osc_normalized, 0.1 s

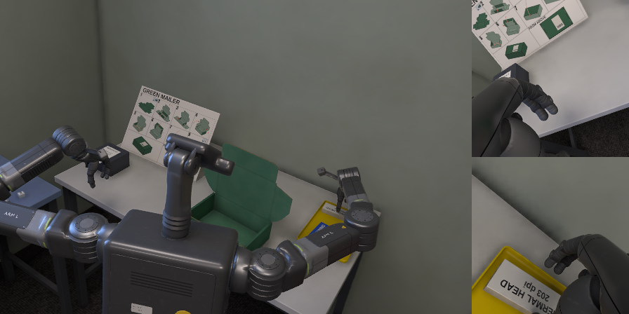R 690 -479 60, 4 -2 -100, 94 -33 4, 59, tips 15 10 124, 23 84 126, 6 84 125, -10 40 66, -22 39 59. L 403 369 177, -1 0 -100, -98 17 1, 48, tips 15 -15 124, 24 -78 126, 6 -78 125, -10 -40 66, -22 -39 60. Base. Camera -678 -199 1016, 85 9 -52, 17 -98 10

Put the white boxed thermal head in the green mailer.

[-0.002, 0.001, -0.050, 0.000, 0.000, 0.000, -0.22, 0.000, 0.000, 0.000, 0.000, 0.000, 0.000, 0.000, 0.000, 0.000, 0.000, 0.000, 0.000, 0.000, 0.000, 0.000, 0.000, 0.000, 0.000, 0.000, 0.000, 0.000, 0.00, 0.000, 0.000, 0.000, 0.000, 0.000, 0.000, 0.000, 0.000, 0.000, 0.000, 0.000, 0.000, 0.000, 0.000, 0.000, 0.000, 0.000, 0.000]
